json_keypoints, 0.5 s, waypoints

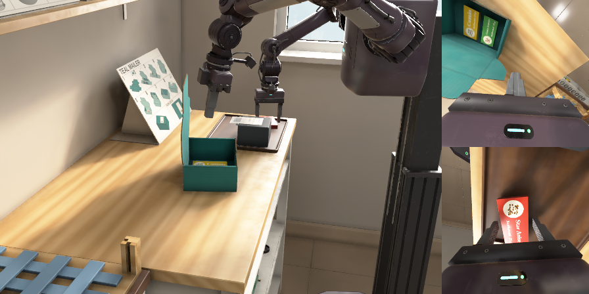R 312 -491 888, 0 0 -100, 100 9 0, 75. L 524 191 1123, 17 0 -98, -32 94 -6, 0. Base. Camera 482 1500 1534, 1 -93 -36, -100 -1 2
{"right": {"points": [312.3, -491.3, 1007.7, 264.9, -495.1, 887.8, 359.1, -486.6, 887.6]}, "left": {"points": [503.2, 190.9, 1241.4, 520.8, 200.5, 1122.6, 527.3, 181.6, 1123.7]}, "base": [0.0, 0.0, 0.000]}

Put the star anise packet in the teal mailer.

{"right": {"points": [312.1, -492.1, 1007.6, 267.5, -495.4, 887.7, 355.7, -487.4, 887.4]}, "left": {"points": [503.0, 191.1, 1241.5, 520.7, 200.8, 1122.7, 527.2, 181.7, 1123.9]}}
